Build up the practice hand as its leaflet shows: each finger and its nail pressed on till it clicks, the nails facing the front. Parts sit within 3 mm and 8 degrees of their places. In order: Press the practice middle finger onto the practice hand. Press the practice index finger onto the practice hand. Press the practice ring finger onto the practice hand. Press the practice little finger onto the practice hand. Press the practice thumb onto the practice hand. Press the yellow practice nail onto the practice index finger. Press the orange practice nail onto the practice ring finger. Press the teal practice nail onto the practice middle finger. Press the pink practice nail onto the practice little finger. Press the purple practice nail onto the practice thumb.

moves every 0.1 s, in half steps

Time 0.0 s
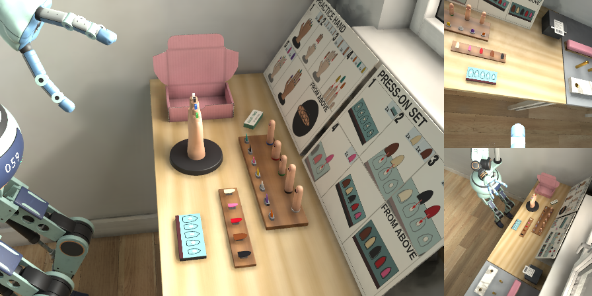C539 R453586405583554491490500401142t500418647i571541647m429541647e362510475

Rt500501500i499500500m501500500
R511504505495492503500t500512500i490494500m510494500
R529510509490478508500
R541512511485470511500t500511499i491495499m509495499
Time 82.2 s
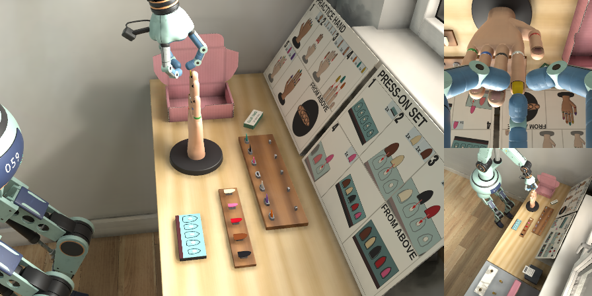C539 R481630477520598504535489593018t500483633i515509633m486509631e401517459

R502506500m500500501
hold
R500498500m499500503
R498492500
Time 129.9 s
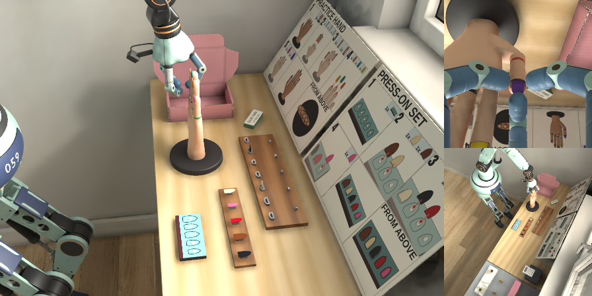C539 R480647484518598504529490595017t500483633i514508632m486508632e412523463

hold
hold
R500498500m498501502
R498492500
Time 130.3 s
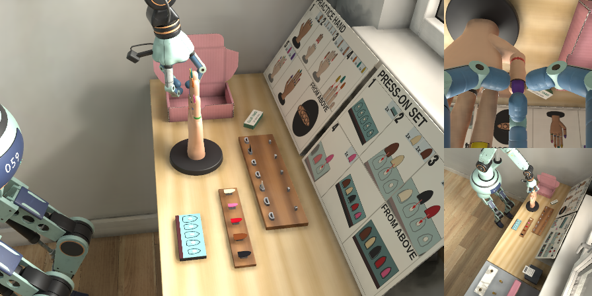C539 R480646484518598504529490595017t500483633i514508632m486508632e412523463

R500480500m498501502
R500472500m499500500
R500482500m500500499
R500494500m501500499
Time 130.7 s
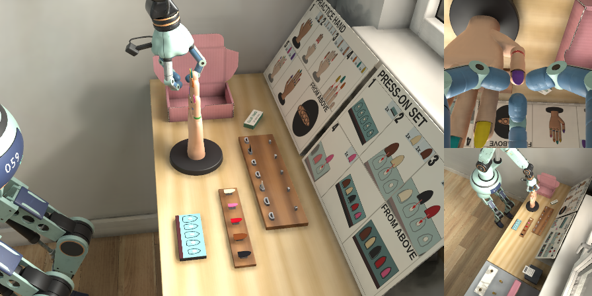C539 R480642484518598504529491595018t500483633i514508632m485508632e409521463

hold
hold
R484486498
R468470495t500494500i506503500m495503500
R461460493501500496500t500484502i516509504m484509504
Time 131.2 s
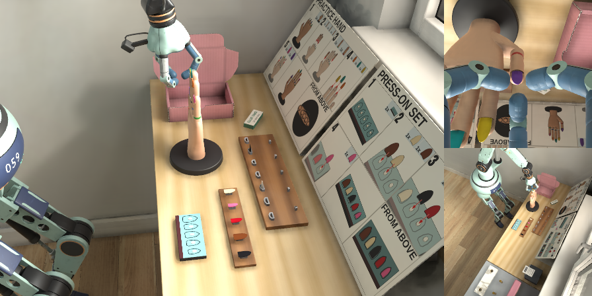C539 R477639484518598504529490595019t500482633i515509632m485509632e405519462

R462454494503500488500t500481506i517510507m482510507
R461438493503502478500
R457426492504504472500t500493504
R455416492507504469500m498501501
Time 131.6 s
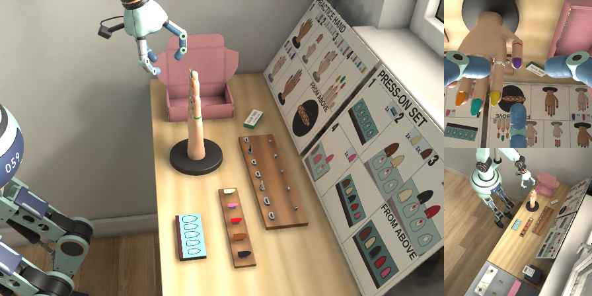C539 R468626483533594506528484595057t500464638i531518639m468519639e385511456

R457416492507504469500t500498501
R457416492507504469500t500498501
R456420494507504469500t500499500
R462430494504504472500
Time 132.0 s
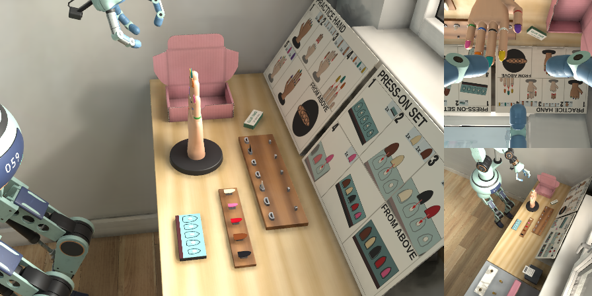C539 R459607481555583510526472592059t500462640i532519639m468519639e358508446

R472448496502504480500
R488472499503502488500
R498492500
R500500500
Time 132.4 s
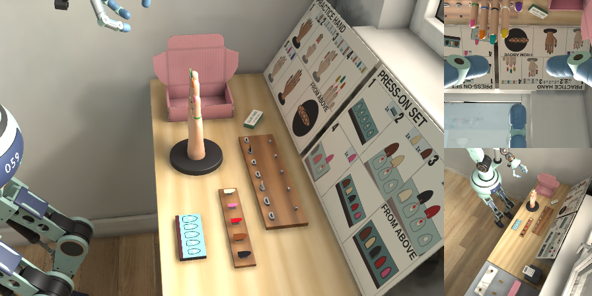C539 R455600480564576510524468592059t500462639i532519639m468519639e348509441

hold
hold
hold
hold
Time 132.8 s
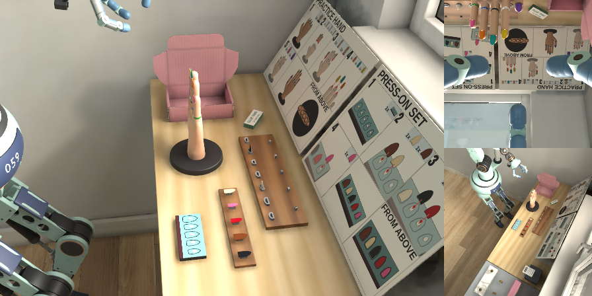C539 R455600480564577510524468592059t500462639i532519639m468519639e348509441

hold
hold
hold
hold
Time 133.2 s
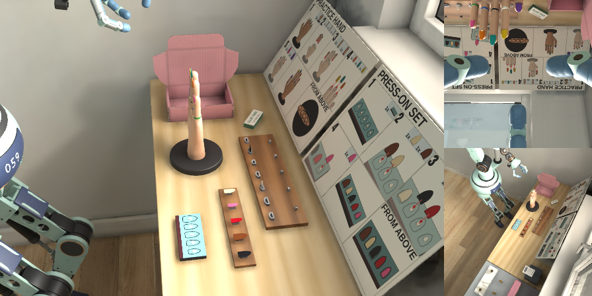C539 R455600480564577510524468592059t500462639i532519639m468519639e348509441

done
